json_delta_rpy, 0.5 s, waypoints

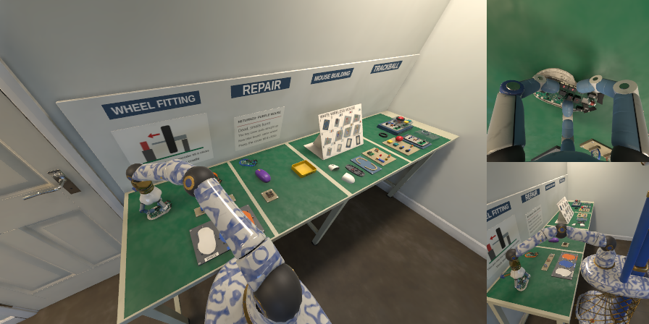R 616 275 856, -1 1 -100, 18 -98 -1, 30, tips 0 -23 132, 20 11 132, -20 11 132. Base. Camera 14 112 1563, 67 -35 -66, -46 -89 0

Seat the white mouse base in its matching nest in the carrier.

{"arm": {"position": {"x": 0.3, "y": -0.1, "z": 2.3}, "grip": 0.10, "thumb": {"thumb_x": 0.0, "thumb_y": 1.9, "thumb_z": -2.2}, "index": {"index_x": -5.7, "index_y": -3.5, "index_z": -3.5}, "middle": {"middle_x": 5.8, "middle_y": -2.6, "middle_z": -3.2}}, "base": {"forward": -0.1, "left": 0.0, "turn_left": 0.0}}
